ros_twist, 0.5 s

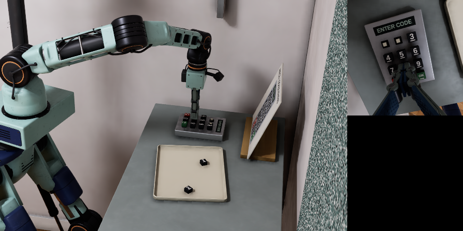R 435 409 64, 0 0 -100, 26 -96 0, 0. Base. Camera 1106 -1253 1067, -36 79 -49, 90 43 3

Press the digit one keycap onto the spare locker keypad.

twist: {linear: {x: 0.058, y: -0.099, z: 0.044}, angular: {x: 0.00, y: -0.01, z: -0.51}}
gripper: {position: 0.030}
cmd_vel: {linear: {x: 0.000, y: 0.000}, angular: {z: 0.000}}
